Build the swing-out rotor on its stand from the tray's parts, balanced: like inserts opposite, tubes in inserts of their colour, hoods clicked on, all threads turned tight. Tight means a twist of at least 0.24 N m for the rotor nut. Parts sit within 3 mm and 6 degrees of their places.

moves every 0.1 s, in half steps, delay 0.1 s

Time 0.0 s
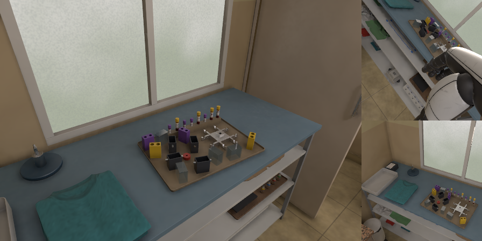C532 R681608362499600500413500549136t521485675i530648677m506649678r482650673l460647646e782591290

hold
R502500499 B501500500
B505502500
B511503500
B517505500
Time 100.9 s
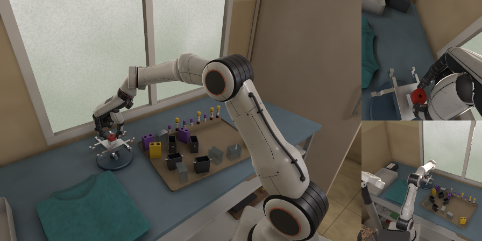C532 R431646451500600503400500501014t515541676i523591678m509563598r486558588l469558580e534554383

hold
R501498498500502500500
hold
hold
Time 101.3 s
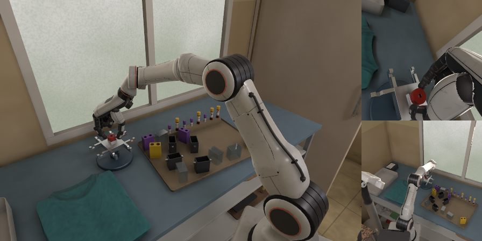C532 R431646451500600503400500502022t522536676i522597678m509563598r486558588l469558580e534554383

hold
R503498499m500500503r500500502l500500501
Rm499500503r500498504l501498504
Rm499500503l501498504
Rt500503501i500495500m499499505r500500504l501498503
hold
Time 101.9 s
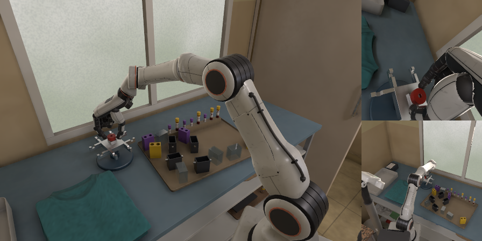C532 R431646451500600503400500502023t522536676i522597678m509562601r486556592l470556583e534554383

Rt499504501i499494500l500500501
Rt500505500i500494500
Rt500502499i500498499
Rt501509497i501490497m500501498r499500498l500500498
Rt501519495i502481494m500500496r499500496l501500496
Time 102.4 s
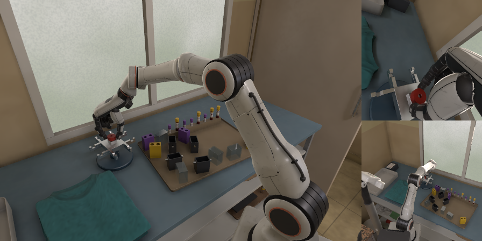C532 R431646451500600503400500502017t521539677i522593679m509561605r486557594l470555585e534554383

Rt502526493i503475492m500500495r500500496l501501496
R503496499500504500500m500500495r500500496l501501496
R503496499500514500500i504475492m500500495r500500496l501501496
R503498499500520500500m500500496r500500496
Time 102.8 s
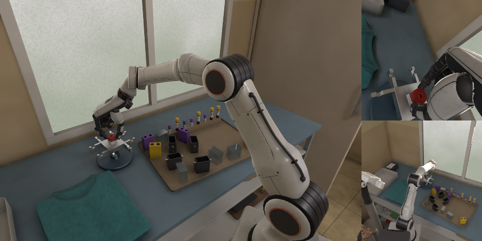C532 R431646451500600503400500503014t521541676i521591678m509562600r486557590l470556580e534554382

R502496501502524501500m500500496r500501496l501501497
R502496501502524501500t505525493m500500496r500501496l500501497
R503498499502524501500
R502496501501524498500t507525493i503476492m500500496r500501496l500501497
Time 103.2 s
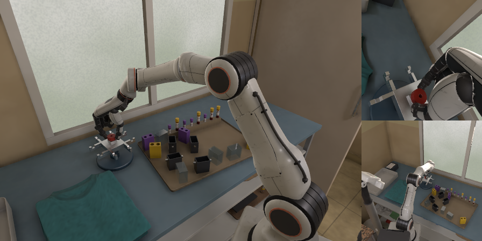C532 R431646451500600503402500521015t518541676i522591678m509562594r486558584l470558576e536551379

R502496501501524498500t508525493m500500496l500501497
R503496502502524501500
R503496499502524501500t509522494i503479494m500502497r499502498l500501499
R502496497501524498500t509525493i503477493
